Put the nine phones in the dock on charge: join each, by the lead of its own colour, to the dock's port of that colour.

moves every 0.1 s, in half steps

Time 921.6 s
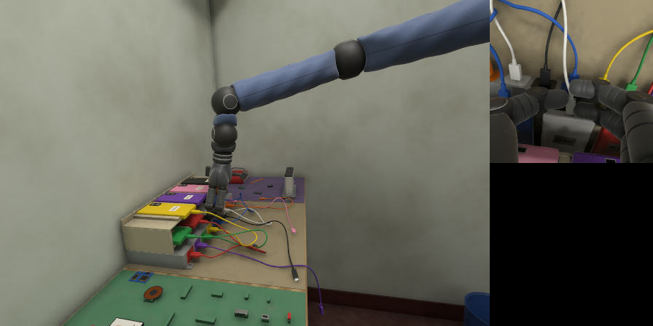C513 R472584437483598505489503401002t500485658i515506659m485514659e586467461

R492496499t500515491i500487493m500487494
R489496500t500517490i500485492m500486493
R487496499t500518489i500485491m500485492
R485494500
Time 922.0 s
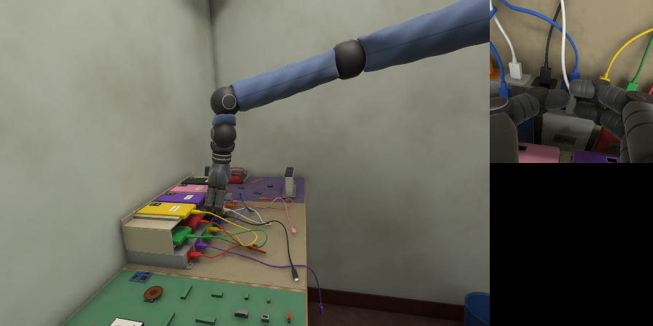C513 R472584437483598505489503401001t500486657i515506659m485513659e585467460

R485494500i500484491
hold
hold
R494494500
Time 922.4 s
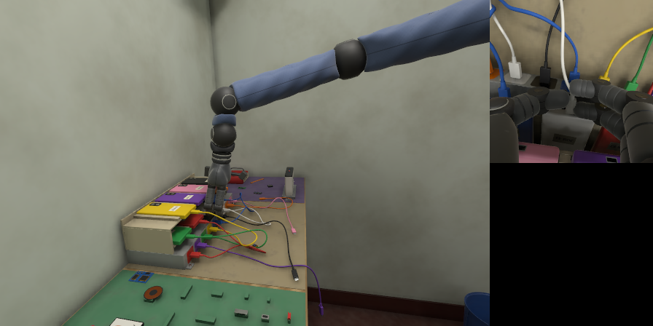C513 R471584437483598505489504401001t500486657i515506660m485513659e585467460

R501494498i500484491e498494499
Rt500512493i500491494m500490495
R499494497t500501498i500504498m500499498
R499494497t500494501i500513500m500505500
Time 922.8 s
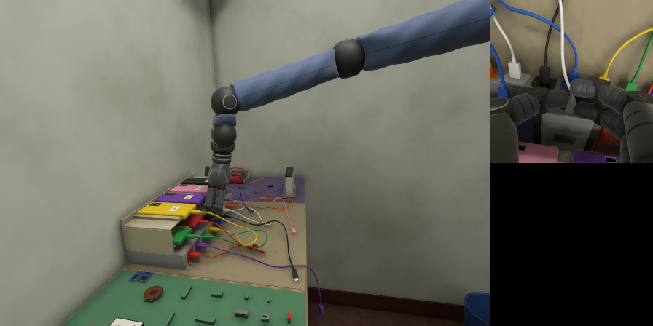C513 R471584437483598505489503401003t500486657i515508659m485514659e585466460

Rt500493502i500513501m500506501
Rt500493502i500511501m500506501
Rt500497501i500505501m500503501
Ri500501500m500501500
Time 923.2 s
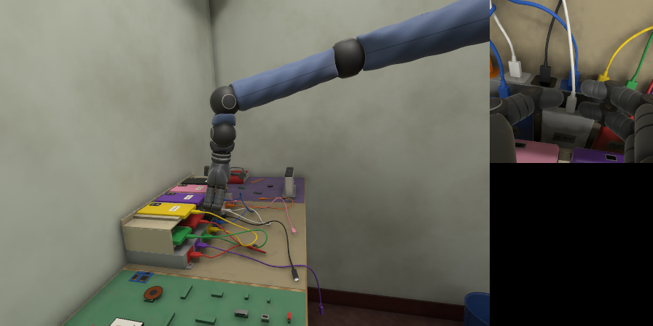C513 R471584437483598505489503401020t500478659i515521660m485520660e585466460

Ri500499500
hold
Ri500499500
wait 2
R513480495
R525458493
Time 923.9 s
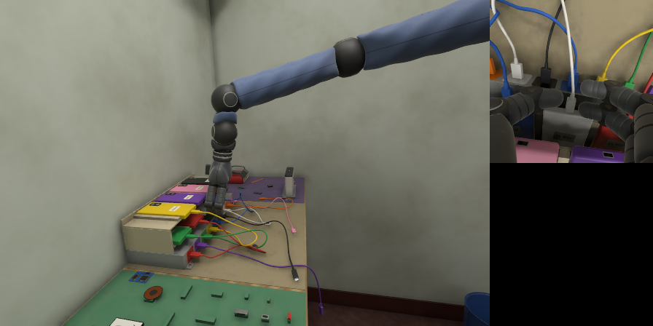C513 R473581436483598505489504401019t500478659i515520660m485520660e586465461

R534434492
R539420495
R546418515501498498500
R555428540499496497500
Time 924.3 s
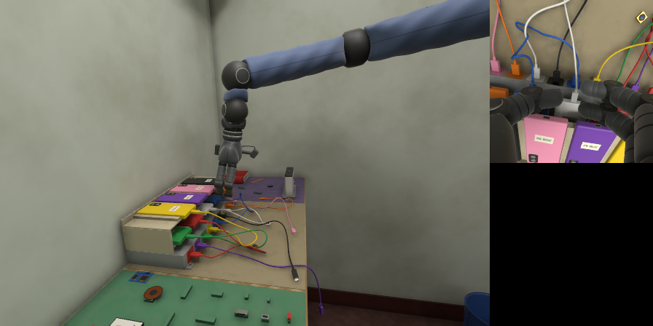C513 R482565438483598506490504401019t500478659i515520660m485520660e594457469

R553452570497494497500e554472546
R550478588497494497500e558484543
R547492595497494497500e555494540
R547498600499492497500e554494537
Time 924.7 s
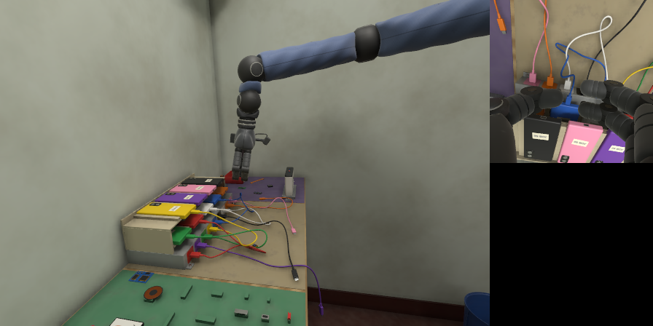C513 R494561458484599503495502400019t500478659i515520660m485520660e608452479

R546496597499492497500
R544492596498492499500
R549500596499492497500
R547502595499494497500
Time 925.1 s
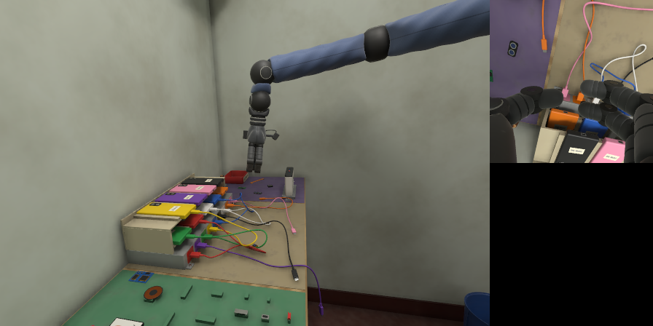C513 R504561480486599500501501400019t500478659i515520660m485520660e620451487

R540520586499494497500
R534542575500494500500e523520512
R523564549e507530505
R512572522
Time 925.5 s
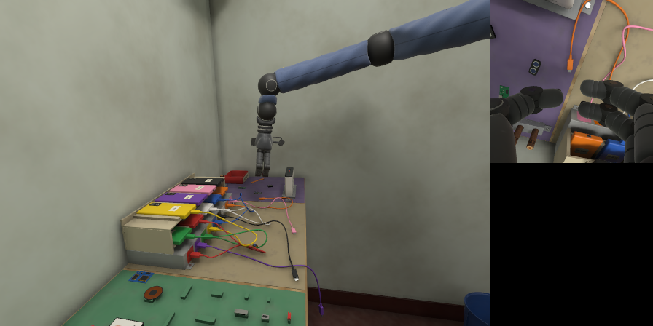C513 R511573494486599499504500400019t500478659i515520660m485520660e627454490

R505568504
R503558497
R502530496
R502506496500500500500
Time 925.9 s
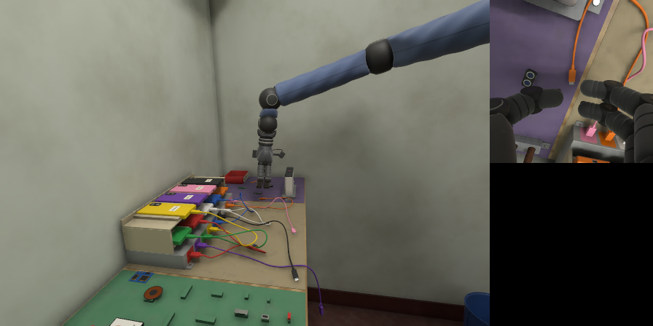C513 R511583495486599499504500400019t500478659i515520660m485520660e626461489

hold
hold
hold
hold
R507522499504500495500t500502499i500499500m500499500
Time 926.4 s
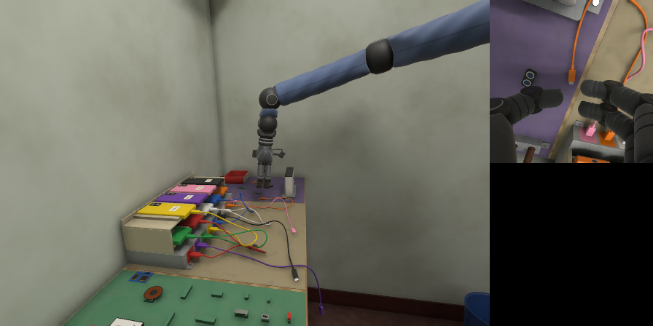C513 R512584495487599500504500400019t500479659i515520660m485520660e626461489

R512546496508500492500t500504498i500497499m500497499
R512552496508500492500t500502499i500499500m500499500
R510548498507500494500t500504498i500496498m500496498
R506536496t500499501i500500501m500500501
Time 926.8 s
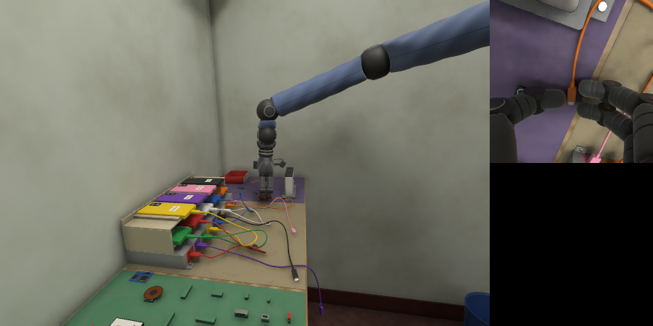C513 R514596495492600504505504400012t500482657i515517659m485517659e621466486

R506526496i500500501m500500501
R505512498i500501501
hold
Ri500501501
hold
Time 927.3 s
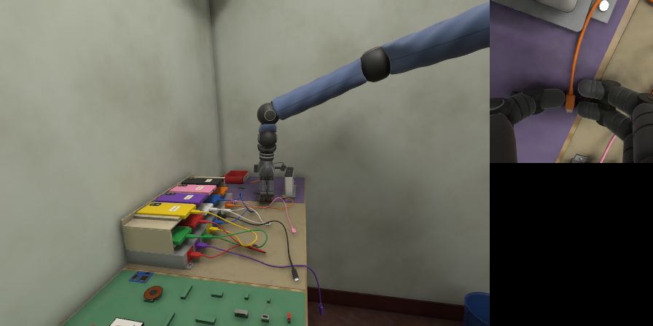C513 R514598495492600504504504400015t500480659i515517659m485518660e620468486

hold
R501498498i500502502
Rt500505500i500498502m500496500
R501498498502500501500i500496501m500495500
Rt500505500m500495500
Rt500504500i500495501m500495500
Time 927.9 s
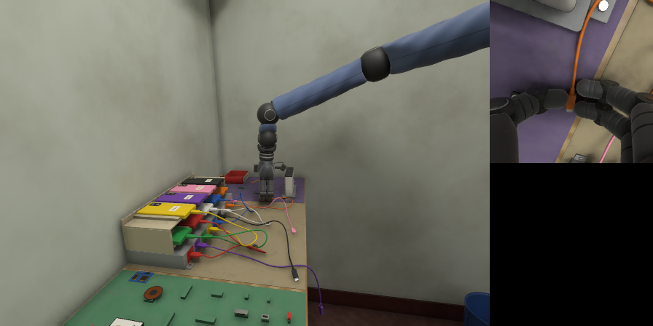C513 R514598495492600505504505400007t500485659i515515660m485514660e620468485

Rt500499500i500495501m500499500
Ri500495500
Ri500495500m500500499
Ri500495500
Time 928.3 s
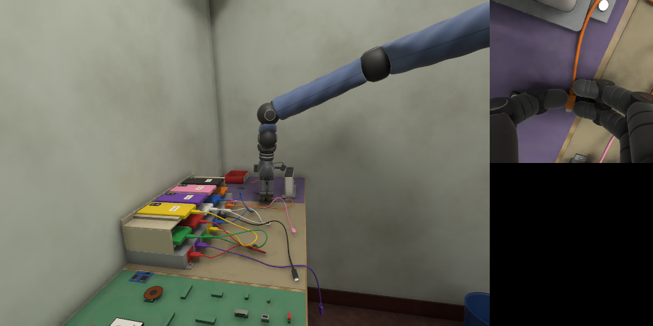C513 R514598495492600505504505400005t500484659i515510660m485513661e620468485

Ri500495500
Ri500495500
Rt500501500i500499500
Rt500504498i500498499m500497499
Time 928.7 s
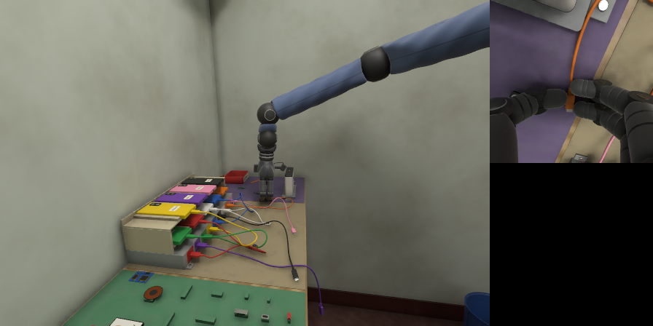C513 R514598494492600505504505400005t500483659i515508660m485513660e620468485

R502496501t500505498
R502482501i500497498m500496498e494490500
R501468498i500497499m500497499
R502458496i500496498
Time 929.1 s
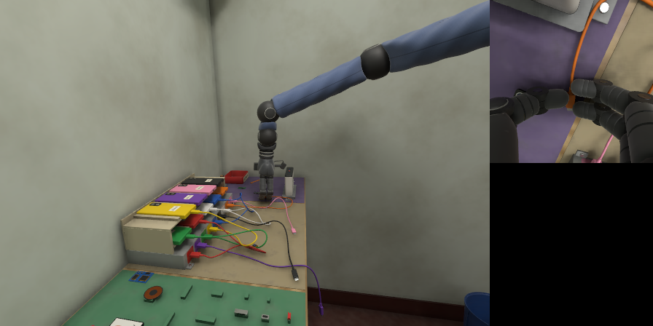C513 R514595495492600505504505400003t500485658i515509660m485513660e621466486

R502458496t500504498
R501472498t500505497m500496498
hold
Rt500506497i500495497m500495498
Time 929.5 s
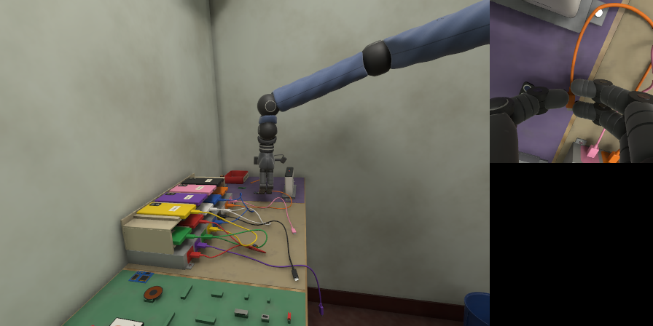C513 R514590495492600505504505400003t500485658i515508661m485513660e622463487

hold
R500494496499502502500
R489480480498506504500t500507496i500493496m500494497
R473466465498512506500
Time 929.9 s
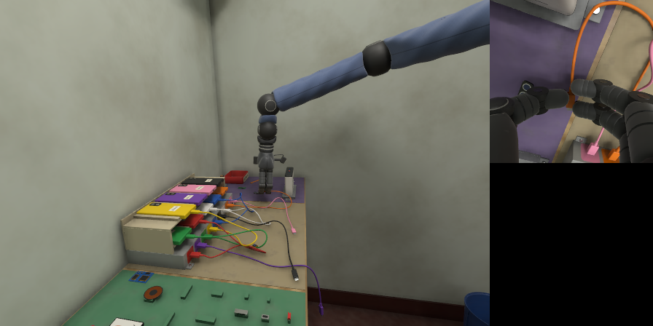C513 R513589493491599504502504400003t500485659i515508661m485513660e622463487

R459460453497516507500t500508495m500493496
R451460447497518507500
R447468450498516506500t500509495i500492495m500492496
R444480453497516503500
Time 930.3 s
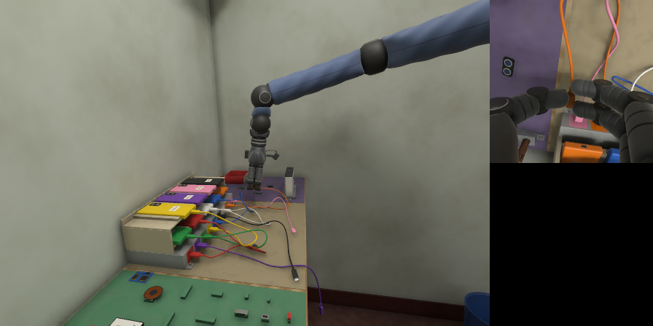C513 R502581483486599504489502401003t500485659i515508661m485513660e617462485

R443494459497514501500t500510494i500491495m500491495e444508464
R442500467499512502500e436508461
R449500481499508502500
R462502493500504500500t500512493i500490494m500490495
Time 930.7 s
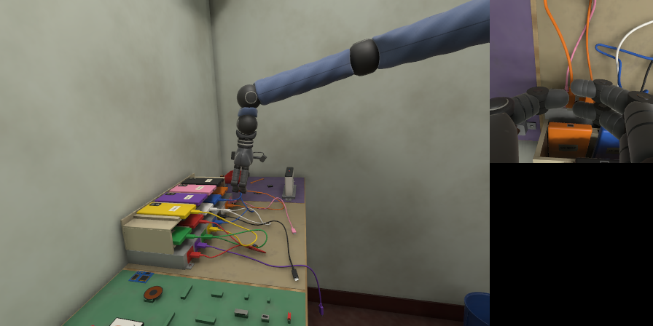C513 R490581477486599503480500402003t500485659i515508661m485513660e606463477

R481500499
R495498496
Rt500513492i500488493m500489494
hold
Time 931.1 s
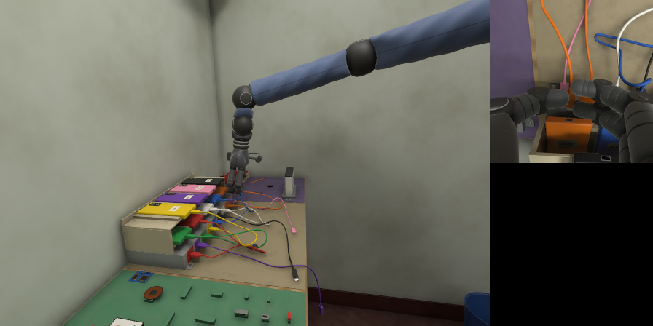C513 R487581477486599503480500402002t500486659i515508661m485513661e603464475

R499496497t500514491m500488493
R486498498
R474500500503502499500t500515491i500487492m500487493
R476500501
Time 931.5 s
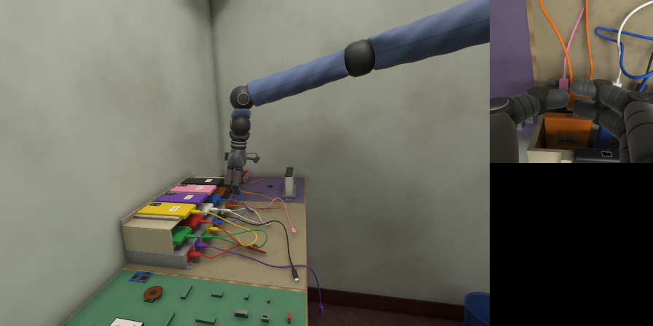C513 R484582477486599504479501402002t500486659i515508661m485513661e599464473

R483496499t500516490i500486491m500486492
R488496502
R491496501
Rt500517489i500485491m500485492
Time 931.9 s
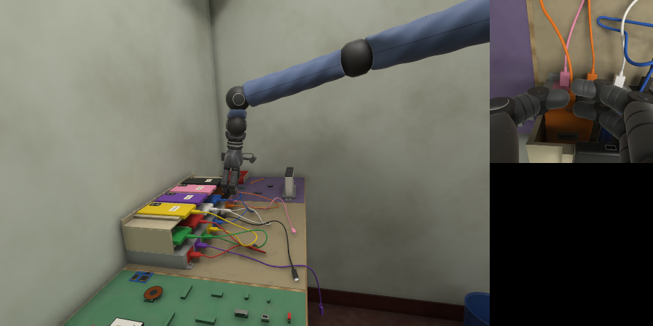C513 R481582478487599504479501402002t500486659i515509661m485513661e597464470

hold
R496496498t500518488i500484490m500484491
hold
R495496496503500499500t500519487i500483489m500483490
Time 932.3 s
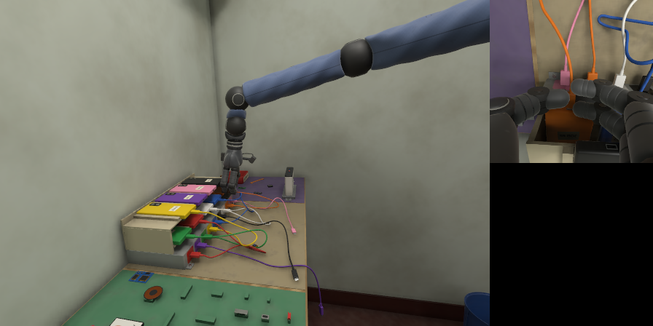C513 R481582478487599504479502402002t500486659i515509662m485513661e596464470

R495496496510500498500
R495496496516500498500
R494496498509498499500
R496496498497500501500
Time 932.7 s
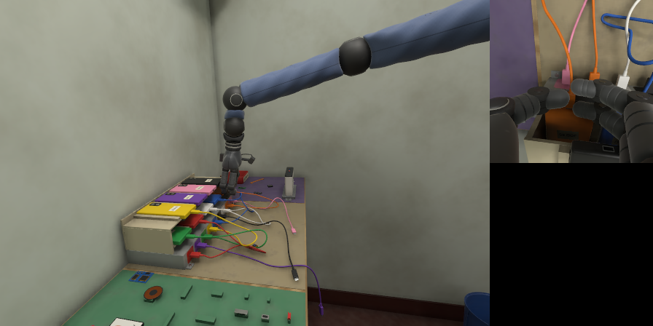C513 R481582478488599511480509402002t500486659i515508662m485513661e594463469

hold
hold
R494498498502500501500
R492498499503500503500
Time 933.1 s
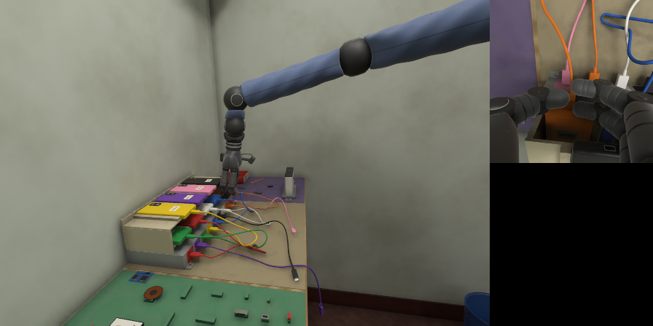C513 R481582478487599510479507402002t500486659i515508662m485513661e595464469

R492498499504500506500
R492498499503500508500
hold
R492496499500500504500
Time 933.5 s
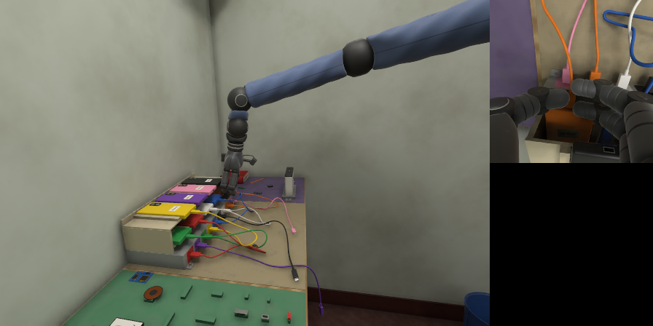C513 R480582478483598512480508402002t500486659i515508662m485513661e598464471

R490494498
hold
hold
R494494498
R499494497m500482490
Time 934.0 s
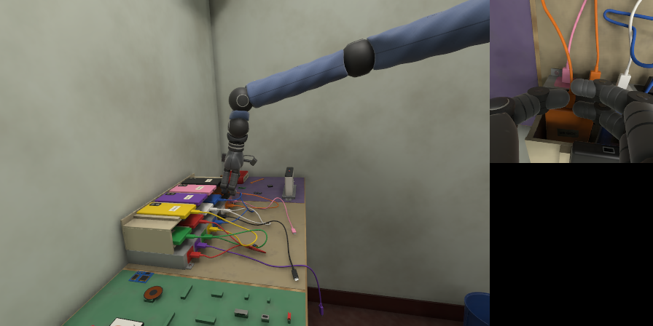C513 R480582479482598512480508402002t500486659i515508662m485513661e599464472

Rt500514491i500489492m500488493
Rt500502497i500501496m500498497
Rt500494499i500510498m500506499
Rt500492500i500512499m500507499
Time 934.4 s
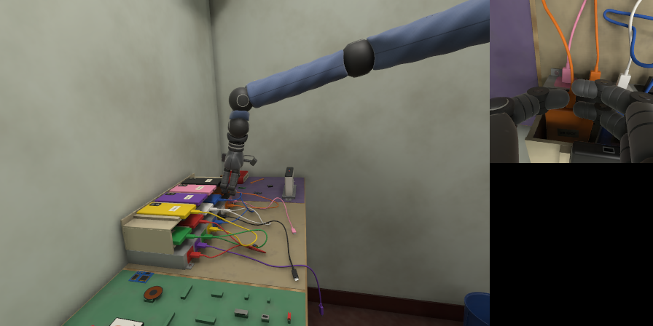C513 R480582478482598512480508402004t500485658i515511659m485513659e599464473

Rm500508501
Rt500497501i500504501m500507502
R502498496m500506502
hold
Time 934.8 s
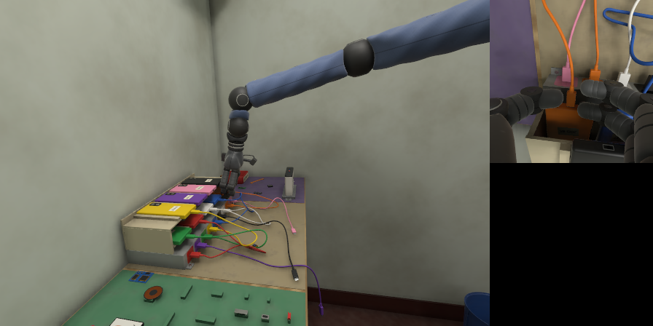C513 R480582478482598512479508402019t500479659i515520660m485519659e599464473

Rm500504502
hold
hold
R503500497497494497500t500499500i500501500m500504502
R505504498495490496500
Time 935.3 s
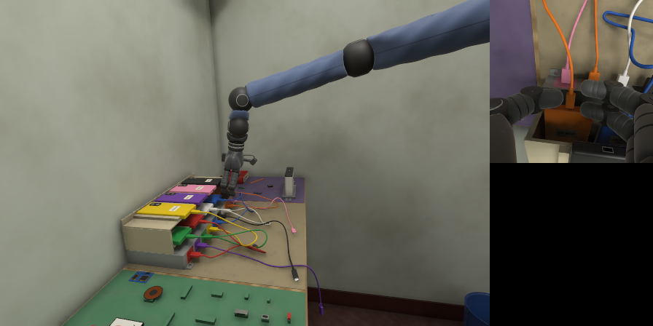C513 R481583478483598509483506402022t500478659i515520660m485524661e599464472

R506506500494488498500m500501501
R507504499494490498500m500497500
R506500500496494498500m500497499
hold
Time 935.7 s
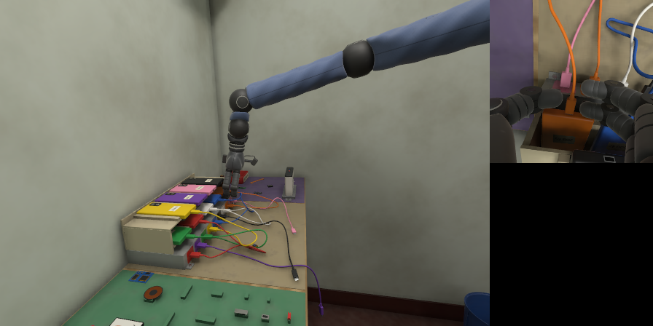C513 R482584479484599505489503401021t500478659i515521660m485522661e599465473

hold
Rt500504500i500495500m500495500
R502496496t500505500
Ri500495500m500495500
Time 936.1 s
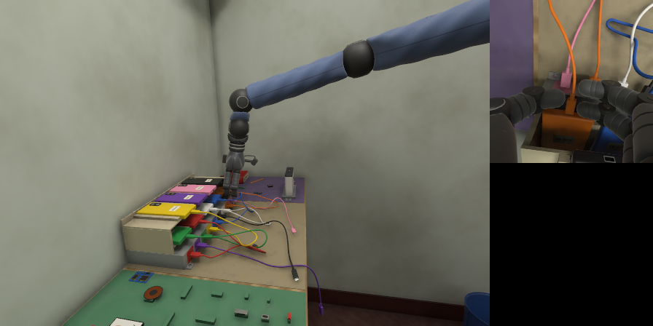C513 R482584479484599505489503401013t500481659i515517660m485517661e599465473

Rt500504500i500495500m500494500
Rt500503500i500495500m500494500
Rt500504500i500495500m500494500
Rt500499499i500494499m500500499
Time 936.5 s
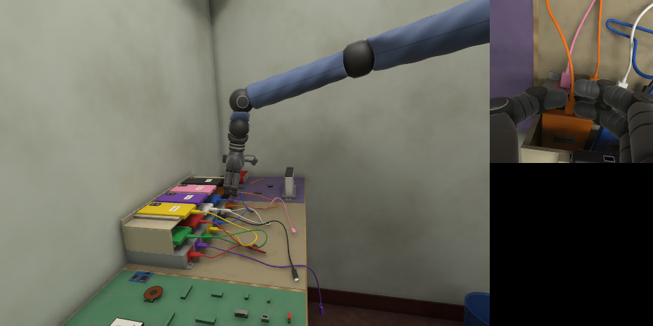C513 R482584478484599505489503401006t500484660i515512661m485514662e599465473

Ri500494500
Ri500494499
Ri500494500
Rt500504499i500497498m500498499
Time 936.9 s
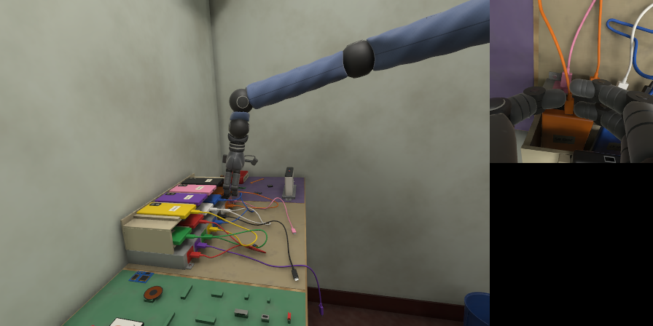C513 R482584479484599505489503401006t500482659i515507661m485514660e599465473

Rt500509496i500494496m500494497
Rt500511495i500493495m500492497
Rm500492497
hold
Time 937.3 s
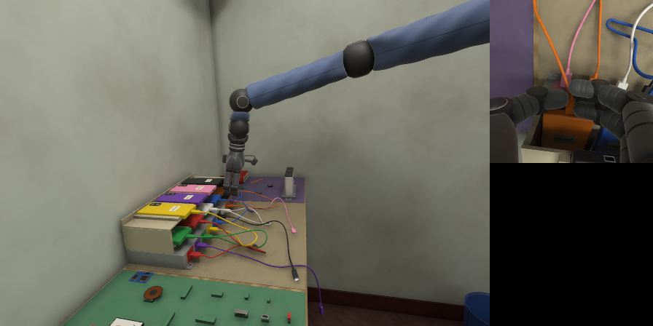C513 R482584479484599505489503401002t500485658i515506660m485513660e599465473

R496496498
R491496501i500493496
R487496499t500510495m500491496
R484496498t500512494i500491495m500489495
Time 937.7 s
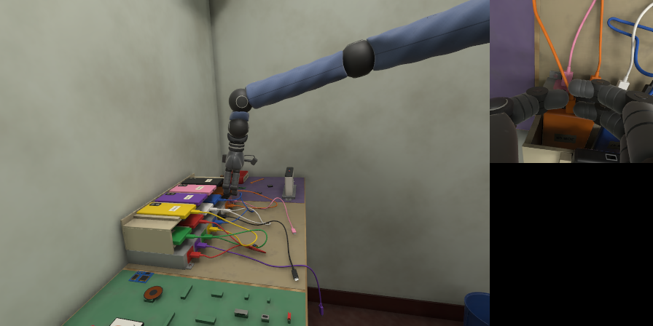C513 R481584479484599505489503401002t500485658i515506660m485513660e599465472

Rt500513493i500490494m500488494
R487496501t500515491i500488493m500486493
R487496501t500516490i500486492m500485492
Rt500518489i500485491m500483491
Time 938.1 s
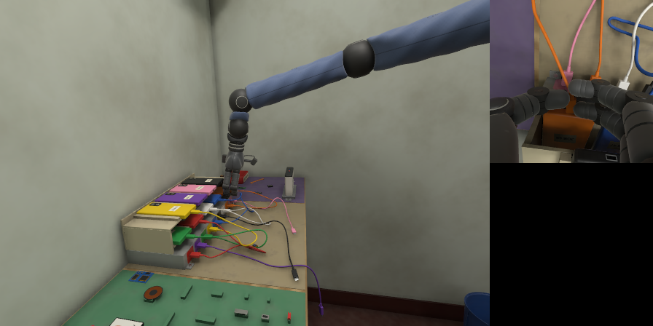C513 R481584479483598505489503401001t500486657i515505659m485514660e598465472

R487496499
R493496497
R497496497t500517489
R499496497t500511493i500492494m500488494
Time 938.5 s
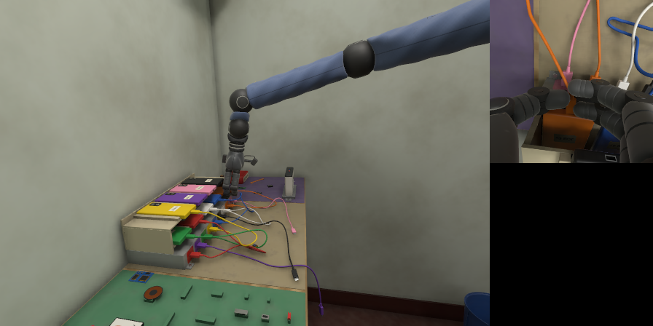C513 R481584479483598505489503401000t500487657i515505659m485513660e599465472

Rt500501498i500505499m500498498
Rt500493501i500513501m500505500
Rt500493501i500514501m500506500
Rt500493502i500512501m500506501
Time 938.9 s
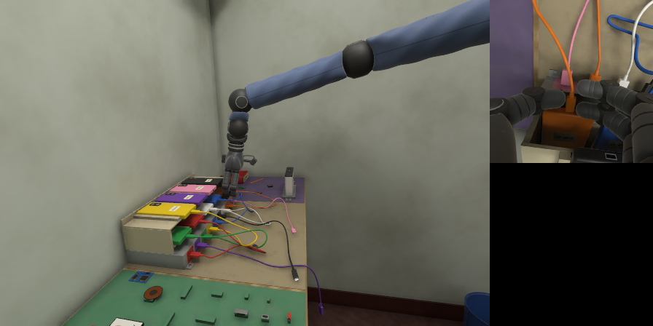C513 R480584479483598505489503401015t500480658i515518660m485518660e599465472

R502496496t500497501i500505500
Ri500501500m500501500
Rt500501500i500499500
hold
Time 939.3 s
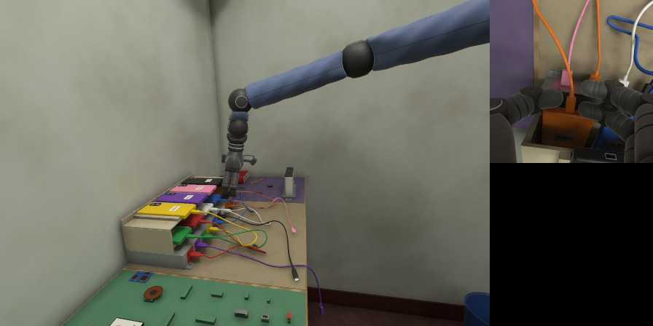C513 R481584479484598505489503401019t500479659i515520660m485520660e599465472

Ri500499500
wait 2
R513480495
R525460493e517478516
R534436492
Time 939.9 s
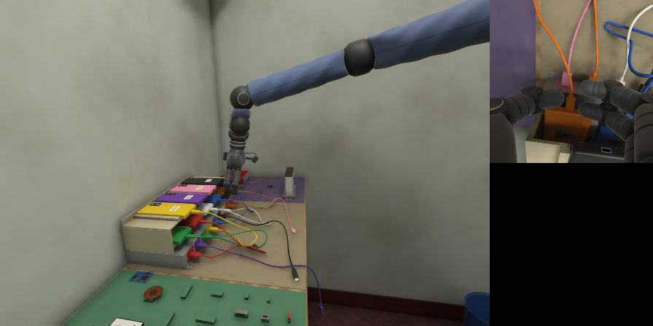C513 R483580478483598505489503401018t500479659i515520660m485520660e602462475

R538422486500496500500
R551426471500482500500
R563442453499466497500
R570474436497446497500
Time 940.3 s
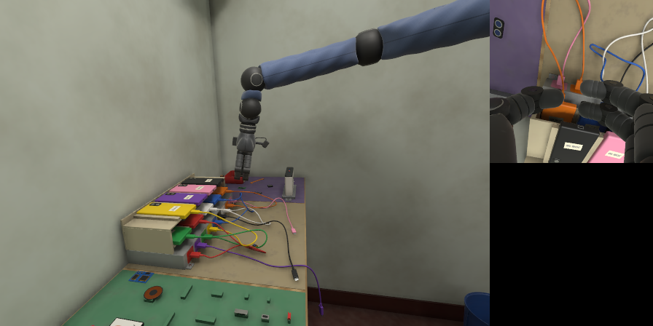C513 R494565472482598504502504400018t500479659i515520660m485520660e613453483

R568504424497432497500e534490523
R567522417497426497500e526494515
R562526418497426497500
R562526418498426495500
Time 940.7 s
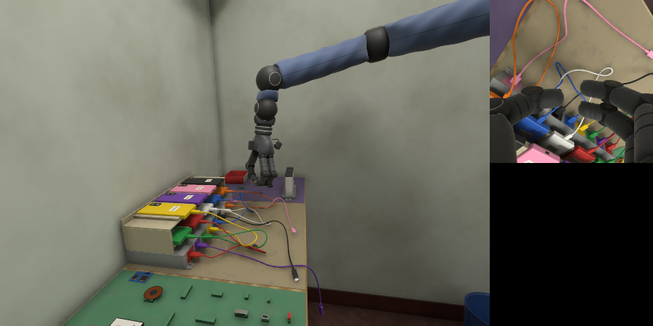C513 R508569455485599494553503415018t500479659i515520660m485520660e621451487

R564526418500426496500
R564528418499428497500
R565528417497426497500e493502497
R562528418499426497500e483498493
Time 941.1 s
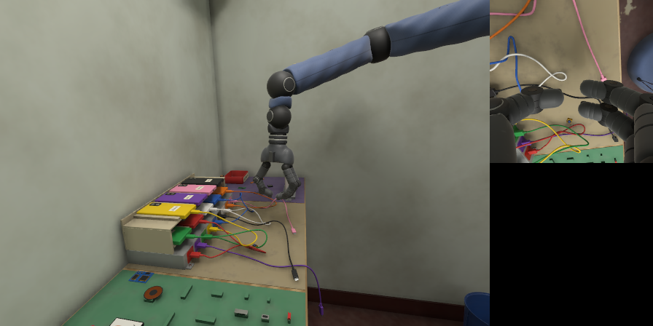C513 R522575437493599488590501457018t500479659i515520660m485520660e621451487

R558528422499432497500e478500491
R547530439500446496500
R529528460499464497500
R516518478498482499500
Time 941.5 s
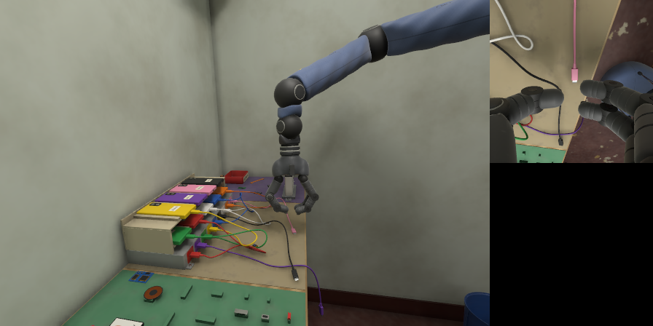C513 R532582424500599486600500497018t500479659i515520660m485520660e617452485

R506504492500496500500
hold
R501496498
R500502500
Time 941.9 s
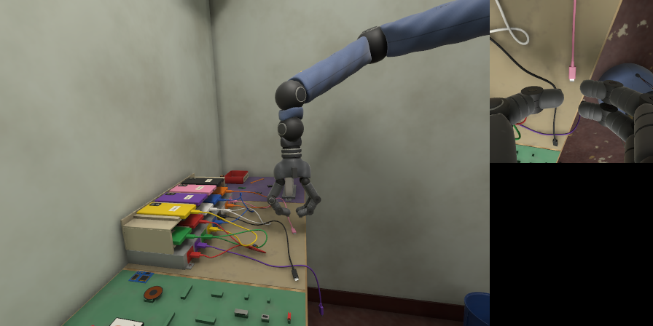C513 R532583423500599486600500499018t500479659i515520660m485520660e617452485

R501522507503498503500t500502498i500498499m500498499
R501544513507496505500t500501500i500498500m500498500
R503552514507496505500t500503499i500498499m500498499
R502548510507498505500t500505497i500496498m500496498
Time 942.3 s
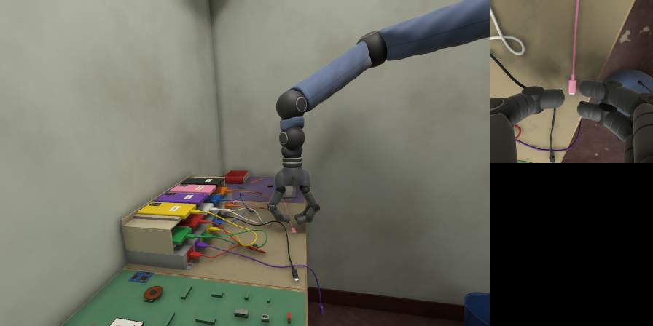C513 R533592426498599489600502502015t500481658i515518660m485518660e616457485

R502536505t500500501i500500501m500500501
R504528502501500503500t500498501i500501501m500501501
R501512498
hold
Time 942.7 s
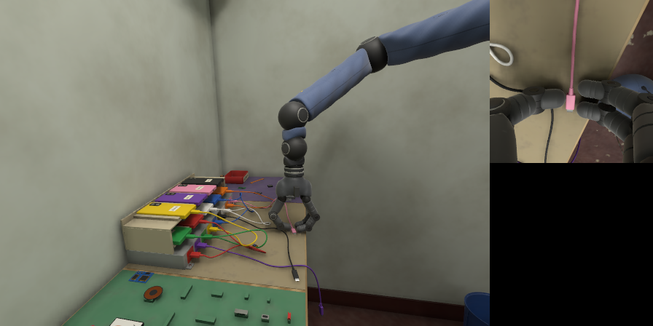C513 R533598427496600491600504502014t500481658i515517659m485518660e617460484

Ri500501501
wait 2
Ri500501502
Rt500504500i500497501m500496500
Rt500505500i500496501m500495500
Rm500495500
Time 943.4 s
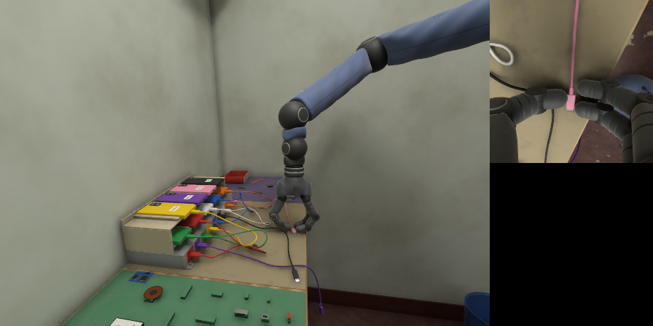C513 R533598427496600491600504502008t500484658i515515660m485515660e617460484

Rt500504500i500496500m500495500
Rt500498500i500496500m500498500
Ri500496501m500501500
Ri500496500
